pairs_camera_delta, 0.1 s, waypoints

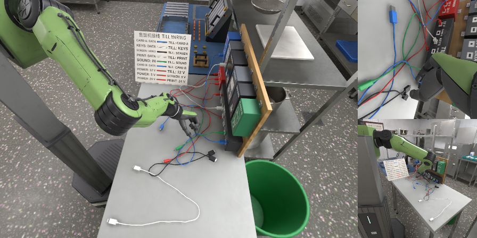R 69 68 846, 40 89 21, 59 -43 68, 14, tips 15 26 125, 15 67 125, 7 43 74, -10 40 66. Base. Camera 1628, 2 -61 -79

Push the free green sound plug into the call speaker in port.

position x=+1 y=-1 z=+2 rotation rx=-0.4 ry=-0.4 rz=-0.1 grip=-2 thumb thumb_x=+0 thumb_y=+1 thumb_z=+0 index index_x=+0 index_y=-1 index_z=+0 middle middle_x=+0 middle_y=+0 middle_z=+0 ring ring_x=+0 ring_y=+0 ring_z=-1 | base forward=-9 left=+0 turn_left=+0.4
